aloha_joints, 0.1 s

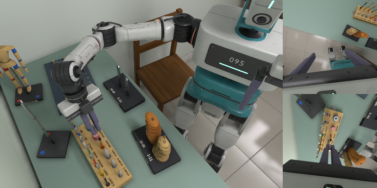R joints 87 55 -69 77 -85 99 132, 536 -337 198, 7 24 -97, -95 30 1, 10. L joints 152 29 -111 93 143 -100 59, 349 128 417, 0 0 -100, 0 -100 0, 128. Torso joints 358. Base. Camera 761 -12 884, -52 -31 -80, -51 86 0
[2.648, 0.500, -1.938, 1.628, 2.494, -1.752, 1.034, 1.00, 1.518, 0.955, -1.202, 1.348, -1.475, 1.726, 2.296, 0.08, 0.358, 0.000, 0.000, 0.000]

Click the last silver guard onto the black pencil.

[2.648, 0.501, -1.938, 1.628, 2.495, -1.751, 1.033, 1.00, 1.536, 0.819, -1.218, 1.244, -1.522, 1.690, 2.414, 0.00, 0.358, 0.000, 0.000, 0.000]
